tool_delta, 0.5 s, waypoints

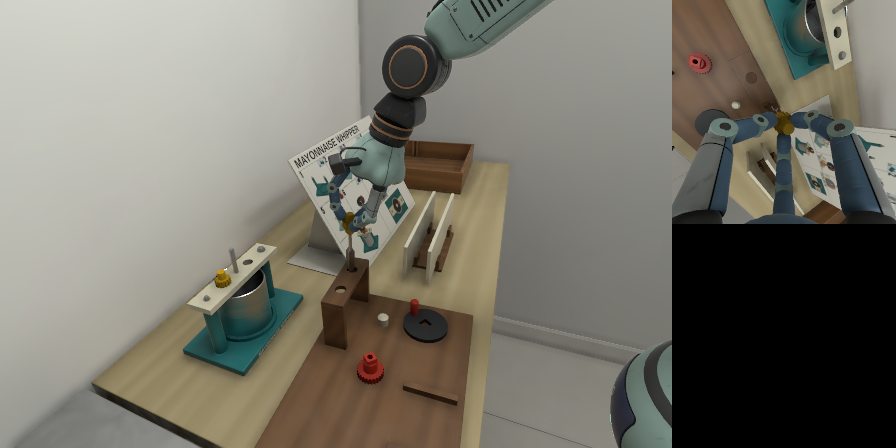R 11 284 542, -37 92 13, -19 -21 96, 19, tips 0 -18 145, 15 9 145, -15 9 145. Base. Camera 498, -3 48 88, 100 6 0

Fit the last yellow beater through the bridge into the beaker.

R568531477501503501485t500502499i498499499m502499499 B500500500
